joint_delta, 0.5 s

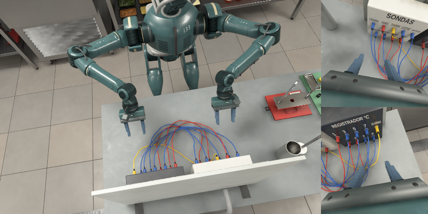R joints 120 53 -115 105 -101 64 -125, 564 -264 163, 57 -1 -82, -1 -100 1, 59. L joints 114 36 -109 100 -104 67 -113, 581 151 162, 58 0 -82, -1 -100 0, 60. Torso joints 285. Base. Camera 950 -141 1125, -46 1 -89, 15 99 -7

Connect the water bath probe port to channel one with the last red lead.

L500501501502504503499500 B500500500
